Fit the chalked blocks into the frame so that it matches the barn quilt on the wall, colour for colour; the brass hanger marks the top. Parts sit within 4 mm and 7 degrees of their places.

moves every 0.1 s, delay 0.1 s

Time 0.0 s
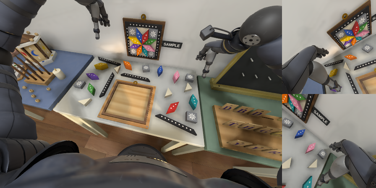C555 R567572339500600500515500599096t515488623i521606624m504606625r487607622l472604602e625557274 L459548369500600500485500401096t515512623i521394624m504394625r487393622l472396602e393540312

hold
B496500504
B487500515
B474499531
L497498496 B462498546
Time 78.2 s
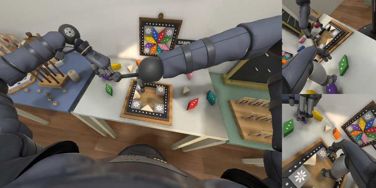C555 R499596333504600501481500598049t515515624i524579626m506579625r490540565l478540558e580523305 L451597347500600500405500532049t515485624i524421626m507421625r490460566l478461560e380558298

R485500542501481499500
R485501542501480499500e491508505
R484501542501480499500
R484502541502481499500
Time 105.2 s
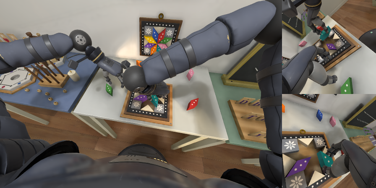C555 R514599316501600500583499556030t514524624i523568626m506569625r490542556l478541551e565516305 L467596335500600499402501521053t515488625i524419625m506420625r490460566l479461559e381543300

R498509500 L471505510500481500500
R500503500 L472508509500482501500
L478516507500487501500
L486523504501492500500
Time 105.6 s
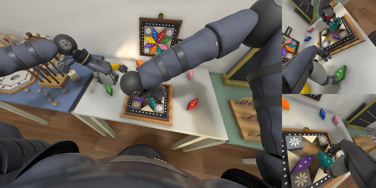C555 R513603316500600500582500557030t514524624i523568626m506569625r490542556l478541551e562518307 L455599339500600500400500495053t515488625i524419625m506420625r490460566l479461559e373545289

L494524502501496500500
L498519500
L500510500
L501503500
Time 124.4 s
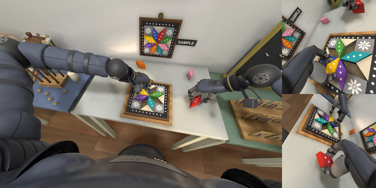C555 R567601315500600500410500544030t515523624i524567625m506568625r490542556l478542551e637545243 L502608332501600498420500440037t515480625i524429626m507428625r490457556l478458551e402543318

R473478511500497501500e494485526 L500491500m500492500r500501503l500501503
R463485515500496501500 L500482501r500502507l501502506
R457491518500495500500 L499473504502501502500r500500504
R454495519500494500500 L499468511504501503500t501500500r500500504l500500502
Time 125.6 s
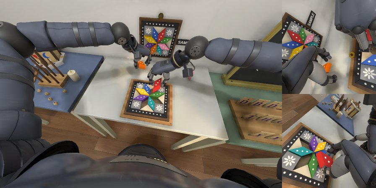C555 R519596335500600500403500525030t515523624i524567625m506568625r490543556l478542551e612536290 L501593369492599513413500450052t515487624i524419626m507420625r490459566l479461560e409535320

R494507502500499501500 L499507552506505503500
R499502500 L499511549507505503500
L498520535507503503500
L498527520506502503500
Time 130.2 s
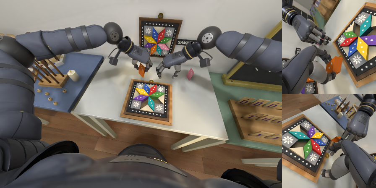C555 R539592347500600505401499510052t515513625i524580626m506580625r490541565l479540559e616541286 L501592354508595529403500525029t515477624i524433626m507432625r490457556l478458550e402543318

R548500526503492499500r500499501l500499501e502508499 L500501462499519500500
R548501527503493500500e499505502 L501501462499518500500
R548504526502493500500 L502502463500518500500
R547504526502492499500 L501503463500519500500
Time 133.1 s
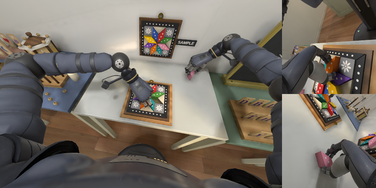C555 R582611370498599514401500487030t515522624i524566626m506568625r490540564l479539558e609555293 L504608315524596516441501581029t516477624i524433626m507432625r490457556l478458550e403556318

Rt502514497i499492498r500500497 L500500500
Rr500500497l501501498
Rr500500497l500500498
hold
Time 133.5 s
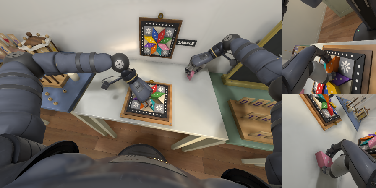C555 R582611370498599514401500487030t515522624i524566626m506568625r490540560l479540554e609555293 L504609315524596516441501581029t516477624i524433626m507432625r490457556l478458550e403555318

R500498500r500501497l500500498 Lt501490498i500506498m499504499
R500491500 Lt500497500i500502500m500501500
R500482500 Lt500501500i500499500m500499500
R500471500r499501499l500501499 Lt500502500i499498500m500498500
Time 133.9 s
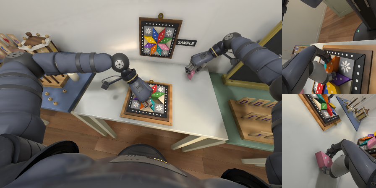C555 R582609370498599514401500487030t515522624i524566626m506567625r491541557l479540552e609554293 L504609315524596516441501581031t515478624i524432626m507432625r490457556l478458550e403555318

R498464498500499500500 Lt500503500i500497500m500497500
R487467489500493500500 Lt500504500i500496500m500496500
R476476479500486500500r500502499l500501499e506487494 L500499500t500513500i500487500m500488500r500502504l500501503
R470485474500482500500e505489495 L500492500t500523499i500480500m500481500r500501504
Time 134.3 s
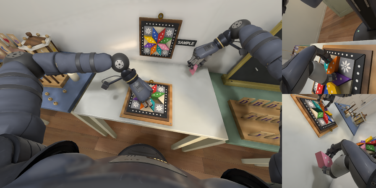C555 R577595366497599514403500477030t515522624i524566626m506567625r490542557l478541551e611548291 L504609315524596516441501581042t515483624i524426626m507426625r490458556l478459551e403555318

R469490472499482500500e504493495 L499483500500500501500t500526499i500474499m500475500r500502507l501502506
R469494472499482500500 L496473500499499503500t500517500i500482500m500479500l501501503
R469495472500481500500 L491469502497496504500t500508500r500500504
R469497472500481500500 L478475505496491505500i500495500r500500502l500500502e483482489
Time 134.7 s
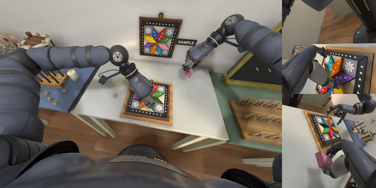C555 R565591356494599513411500455030t515522624i524566626m506567625r490543556l478542551e612545290 L502600316522596515440501580091t515508624i524401626m507401626r490460563l479460556e403551318

R468498473499482500500 L465484508496487505500r500500502
R468499473499482501500 L458491509495485505500
R468500473500482501500 L458495509495484505500r500500502l500500502
R469500473500482500500e493498506 L459497509495484505500
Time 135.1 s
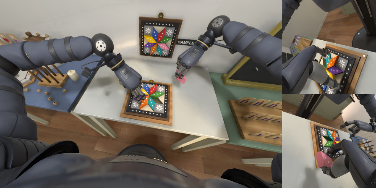C555 R552591344490599511426500433030t515522624i524566626m506567625r490543556l478542551e611546291 L488593319512599512426501567095t515508624i524398626m507398625r490459565l478460558e393546311

R469501472499481500500e490496508 L459498509495484505500
R468501472499481500500e488500510 L459500509494484504500
R468502473500482500500e486502511 L460502509494485504500
R469504474500482501500t503514497e484502512 L464503509494486504500
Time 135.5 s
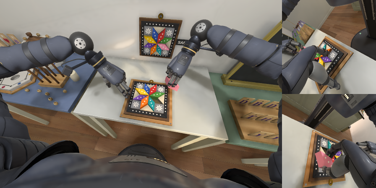C555 R538592332488599508447500415030t515522624i524566626m506567625r490543556l478542551e607547295 L470594323504600506412501548095t515508624i524398626m507398625r490459566l478460559e380547299

R471507473499482500500e483504512 L470505508495488503500e486502480
R473506476499484500500e484503511 L479507506497492502500
R477509480500487500500e485505510 L486510503499495501500
R484512486500491501500e489507507 L493508501
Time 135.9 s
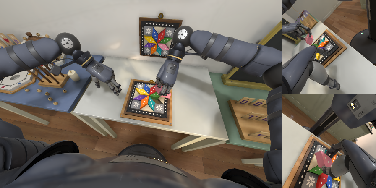C555 R526594322487599504470500405030t516522624i524566626m506567625r490543556l478542551e600546300 L458596325500600500406500534095t515508624i524398626m507398625r490459566l478460559e374547291

R490512492500494501500e493505504
R496508496 L501500500
hold
hold
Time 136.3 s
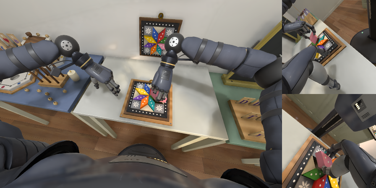C556 R522598318486599503477500403030t516522624i524566626m506567625r490543556l478542551e597549302 L457597325500600500405500532095t515508624i524398626m507398625r490459566l478460559e373547289

hold
R500502500500498499500
R500505501500497499500
R500510501500497499500
R500513500
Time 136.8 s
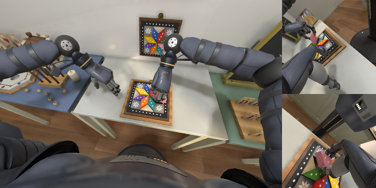C555 R522600319487599503480500402030t516522624i524566626m506567625r490543556l478542551e596550302 L457597325500600500405500533095t515508624i524398626m507398625r490459566l478460559e373547289

R498510501500501500500t500514497m500495499
R496504502
R496502502500501500500
R497503501500501500500
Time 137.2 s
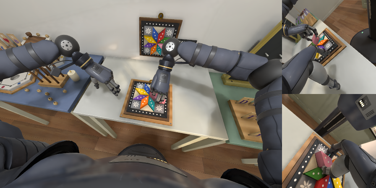C555 R521603319487599503479500402030t515522624i524566626m507567625r490543556l478542551e595551303 L457597326500600500405499533095t515508624i524398626m507398625r490459566l478460559e373547289

R499508501
R500513500
R501512499
R502507499500499500500
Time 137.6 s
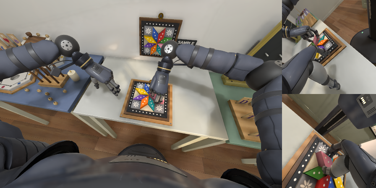C555 R520606319487599503478500402030t515522624i524566626m507568625r490543556l478542551e594553303 L457597326500600500405500533095t515508624i524398626m507398625r490459566l478460559e373547289

R502503499
R501501499500499500500
R501500500
hold
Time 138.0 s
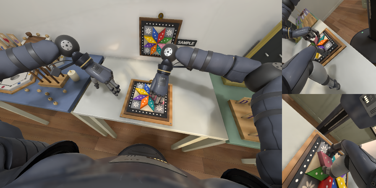C555 R521608319487599502479500402030t515522624i524566626m507568625r490543556l478542551e595554303 L457597326500600500405500533095t515508624i524398626m507398625r490459566l478460559e373547289

R500500500t502514497
hold
Rt502511498i499494498m499496498
Rt500504500i500498500m500499500 L500497500
Rt500499500i500501500m500501500 L500494500
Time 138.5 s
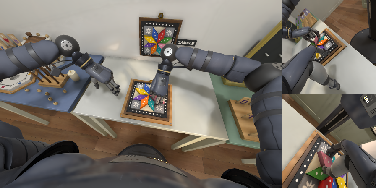C555 R521609319487599502480500402030t515522624i524566626m506568625r490543556l478542551e595554303 L457597325500600500405500533095t515508624i524398626m507398625r490459566l478460559e373547289

Rt500498500i500502500m500502500 L500493500
Rt500497500i500503500m500503500 L500493500
Rt500496500i500504500m500504500 L500493500
R500498500t500488500i500514500m500512500r500498504l500499504 L500493499
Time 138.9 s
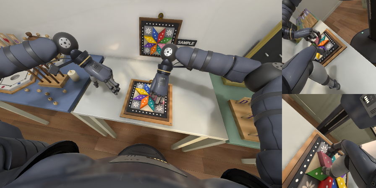C555 R521608319487599502480500402034t515520625i524569626m506570625r490543556l478542551e595554303 L457595326500600500405499533095t515508624i524398626m507398625r490459566l478460559e373547289

R500490500t500477499i499521500m500519500r500499503l500499503 L500493499
R501481500500501500500t500474499i499525499m500524500r500498507l501498506e503487499 L500492500
R505471498500505499500i499521499m500521499r500500504l500500503e508481497 L500492500
R511467496500510498500t500492499r500500504l500500503e516481491 L500493500
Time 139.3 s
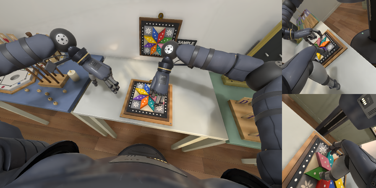C556 R521605319487599502479500402074t515500624i524589626m506588626r490541560l478540554e595552303 L457592325500600500405500533095t515508624i524398626m507398625r490459566l478460559e373546289

R521472493499520497500t500499500r500500502l500500502e530485481
R530481491498529497500m500502500r500500502e541490471 L501498500
R535487489498533497500e546493463
R534489489498534498500r500500502l501500501e543492459
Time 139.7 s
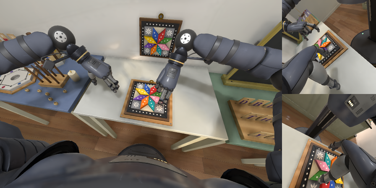C555 R530594317492600504453500412095t515492624i523602625m506601625r490541564l478540558e607546295 L457590326500600500405500533095t515508624i524398626m507398625r490459566l478460559e373546289

R533491489498533498500r500499501
R533492490497533498500r500499501
R534493490497533498500l500499501
R534495490497533499500
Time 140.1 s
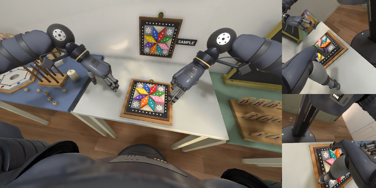C555 R546588312498600504414500450095t515492624i523602625m506602625r490540566l479540559e627542271 L457589326500600500405500533095t515508624i524398626m507398625r490459566l478460559e373545289

R531497491497530499500e523499453
R527500492497526499500e516499460
R519504494498519499500
R512507496499512500500
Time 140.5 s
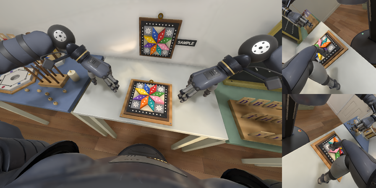C555 R557588308500600500401500486095t515492624i523602625m506602625r490540566l479539560e633543257 L457590326500600500405499533095t515508624i524398626m507398625r490459566l478460559e373546289

R506505499500506500500
L500500500
R500500500
hold
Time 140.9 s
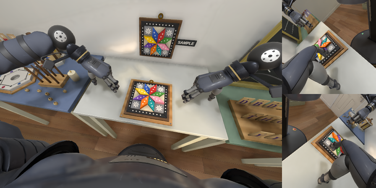C555 R560590307500600500400500497095t515492624i523602625m506602625r490540566l479539560e635545251 L457590325500600500405499533095t515508624i524398626m507398625r490459566l478460559e373546289

hold
hold
hold
hold
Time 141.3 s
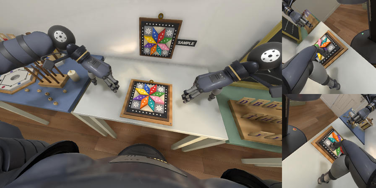C555 R561590307500600500400500497095t515492624i523602625m506602625r490540566l479539560e635545251 L457590325500600500405499533095t515508624i524398626m507398625r490459566l478460559e373546289

hold
hold
hold
hold
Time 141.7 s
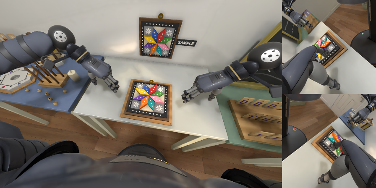C555 R561590307500600500400500497095t515492624i523602625m506602625r490540566l479539560e635544251 L457590325500600500405499533095t515508624i524398626m507398625r490459566l478460559e373546289

done
